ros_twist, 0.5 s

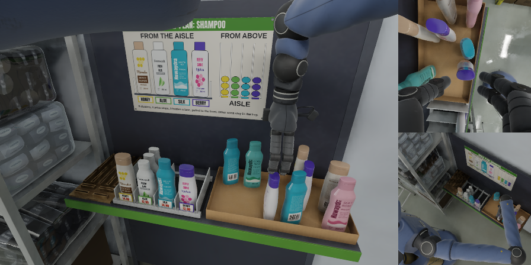R 667 -482 226, 0 0 -100, -100 -7 0, 55, tips 0 -39 177, 15 39 178, -15 38 178. Base. Camera 59 -416 605, 87 23 -45, 24 -97 -2

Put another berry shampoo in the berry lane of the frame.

twist: {linear: {x: 0.000, y: -0.005, z: -0.085}, angular: {x: 0.00, y: 0.01, z: 0.04}}
gripper: {position: 0.055}
thumb: {thumb_x: 0.000, thumb_y: 0.000, thumb_z: 0.000}
index: {index_x: 0.000, index_y: 0.000, index_z: 0.000}
middle: {middle_x: 0.000, middle_y: 0.000, middle_z: 0.000}
cmd_vel: {linear: {x: 0.000, y: 0.000}, angular: {z: 0.000}}
